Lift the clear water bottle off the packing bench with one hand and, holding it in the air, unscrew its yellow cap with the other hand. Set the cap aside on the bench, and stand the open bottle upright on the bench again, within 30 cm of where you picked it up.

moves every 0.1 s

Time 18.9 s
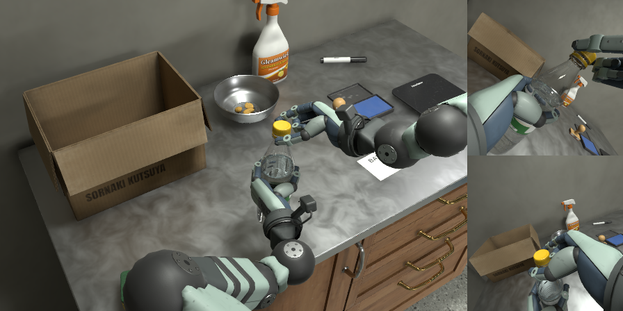C544 R517634408409541507508500600025t512513605i512565606m505537562r492534555e618598392 L519660410548500588588500452035t513483603i517432604m503438604r489435601e479622321

R498501500t500505500i500494500
Ri500494500
R499500498t500505500i500493500
Rt500505500i500493500
Rt500506500i500498500
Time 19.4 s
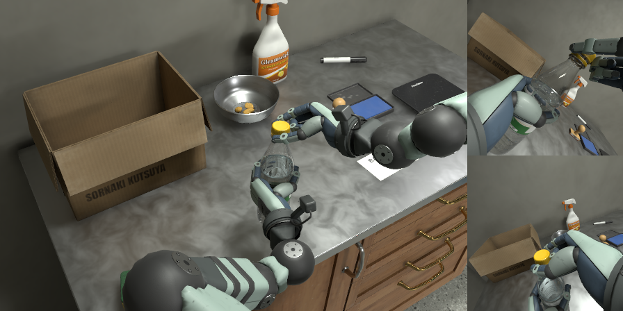C544 R516635408409541507508500600015t512519605i512557606m505536562r492534555e617598392 L519660410548500588588500452035t513483603i517432604m503438604r489435602e479622321

Rt500506499i500499499
Rt500506499i501490498
Rt501514496i503481494m500500498r500500498
R501499499500498500500t502521493i504474491m500500497 L502499498500502501500
R501499499500495500500t502523492i504476490r500500498 L501500498500505501500
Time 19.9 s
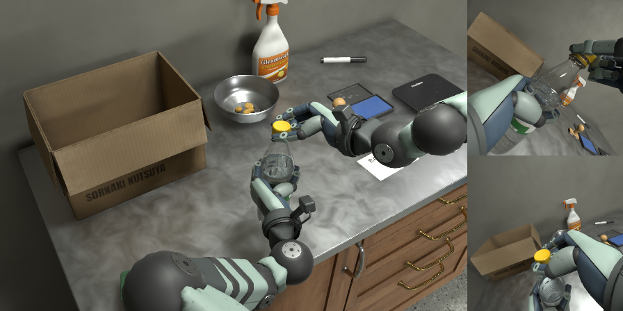C544 R516635408409541505506500600011t514522604i517553606m505537559r492534553e618599392 L519660409550500586586500450035t513483603i517432604m503438604r489435602e479622321

R501499499500490500500t501519494i501480493m500500497r500500498 L501500499500509500500
R501499500500485501500t501521493i499479491r500500498 L501500499499514500500
R502499500500478501500t501518494i501481492m500500498r500500498 L500500499499520500500
R502498499500472500500t502520493i504479491m500500498r500500498e534536527 L500499499500526500500
R502498500500469500500t502521492i504478491m500500498r500500498 L499499500500528501500
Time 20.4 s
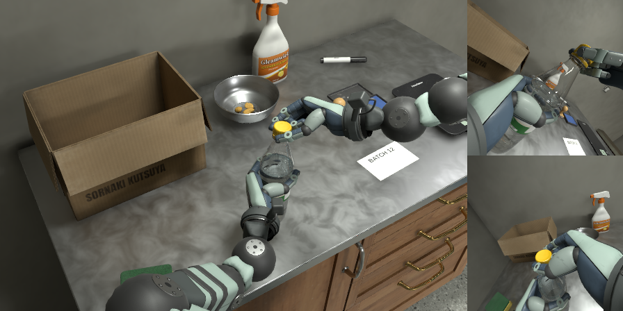C544 R515635408412541475473501596010t513523604i513553605m505537556r492534551e632610403 L520660409574499567567500426035t512483603i517432604m503438604r489435601e475622314

R501498500500468501500m500500498r500500498 L498499500499529501500
R501497499500468501500t503521493m500500498r500501498 L498499500499529500500
R501497499501468501500 L498499499499529500500
R501497499501468501500 L498499499499529500500
R501497499500468500500 L498499500499529500500
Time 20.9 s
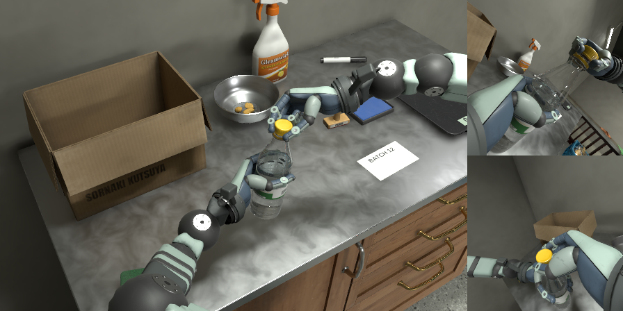C544 R516635407445541427420500560009t511524604i516552605m505538553r492535548e634622409 L520660407599500514514501401035t512483603i518432604m503438604r489435601e474627317

R500497499500468500500t506520493r500501499 L499499501499529499500
R500497499500469500500 L499499500499528499500
R501498498500475500500 L499499500500522500500
R501499498499482500500t504517495i500483493 L500497499500517500500
R501498498500484500500t503513496i499486495 L502497498500515500500
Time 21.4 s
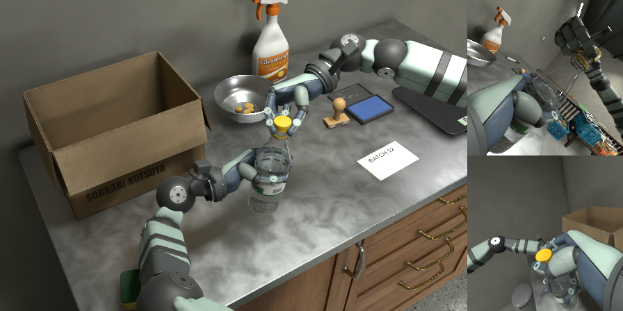C544 R517634407484541410402500518008t514524604i514552605m505538553r492536547e617626410 L519660406596501471471500404035t512483603i517432604m503438604r489435601e477647331

R501498498500484500500t503516495i501484494 L502498499500514500500
R501499498500484500500t502514496i502486495 L500499500500514499500
R501499499499485500500 L499500499499513499500
R501499498500491500500 L500498497500509499500
Rt500514496 L502496496
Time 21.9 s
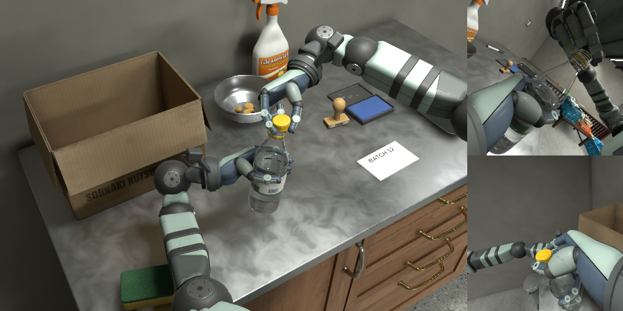C544 R517633406505541409400500494009t516523604i513552605m505538553r492536547e600630406 L518661406588499452452499412035t512483603i517432604m503438604r489435601e486665340

hold
R503499498500500500500
hold
hold
hold
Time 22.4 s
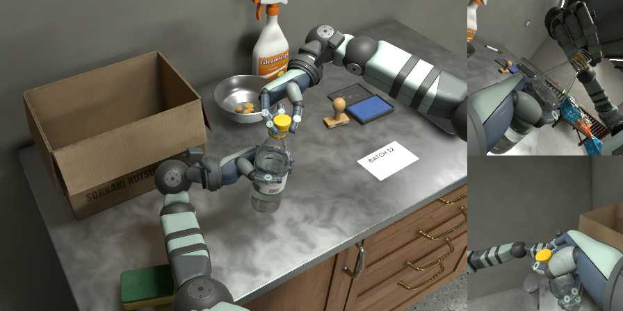C544 R517633406505541409400500494009t515523604i513552605m505538553r492536547e600630406 L518660406588499452452500412035t512483603i517432604m503438604r489435601e486665340

R502499498
R503497498
R502494498
R502490498
R503488499500501500500
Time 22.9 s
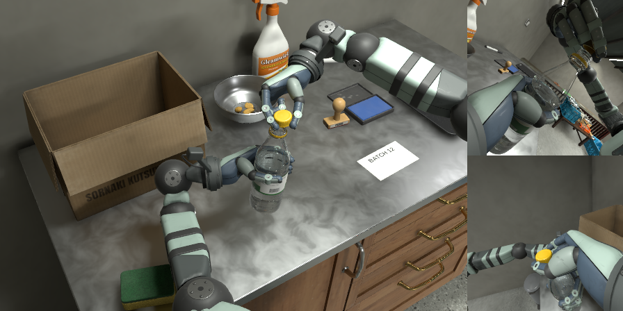C544 R517631406505541409400500494009t515523604i513552605m505538553r492536547e599629406 L519660406588500452452500412035t513483603i517432604m503438604r489435601e486665340

R511489504501505499500
R520493509503511498500t499514496 L502498498501499501500
R526503511504518498500 L503499498501496501500
R526514510505523497500 L502499497501493500500
R522522508506524497500 L500499496500489499500
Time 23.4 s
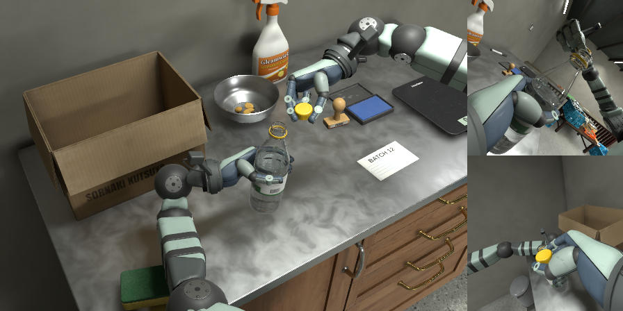C544 R527633413480547414403503525009t513523604i513552605m505538553r492536547e621622409 L519660406591500459459501409035t513483603i517432604m503438604r489435601e484663338

R517526505506523497500t501515496i503485495 L498500494500487499500e482475484
R514533503505523497500t501514496e541503499 L496501493501485499500e481463480
R513539502506525497500i502486495e537507498 L496502494501484499500e483462478
R513545503506525496500e531508498 L496503495500483499500
R511550502506525496500 L496503495500482499500
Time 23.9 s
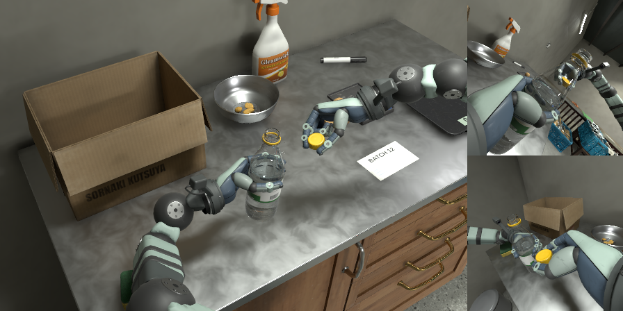C544 R533654416448557436425504566009t513523604i513551605m505538553r492536547e645623408 L516662405599497487487502401035t513483603i517432604m503438604r489435601e475644326

R508553500505523497500 L496503495500482499500
R506555500505521497500 L496504495500483499500
R505555500504518498500 L497503495500483500500
R504554499503515498500 L497503495500483500500
R502547499503512499500 L498504495501484499500
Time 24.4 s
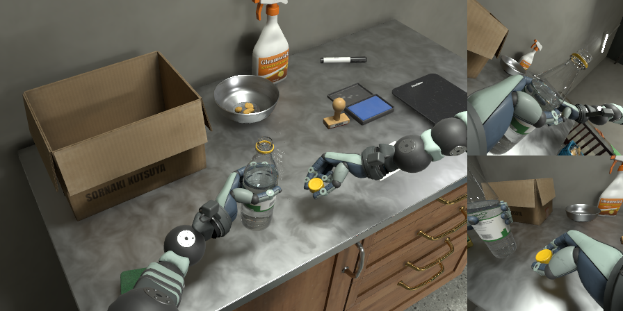C544 R535685417433564462451501587009t513523604i513551605m505538553r492536547e648631410 L514664403598494520520502402035t513483603i517432604m503438604r489435601e472633316

R501539499502508499500e490520508 L498505495501484499500
R501529499501504500500e493519506 L498506496500485499500
R501520499501502500500e495513504 L499506496500487500500
R501512499 L499506496500491500500
R501507499 L500506497500494500500
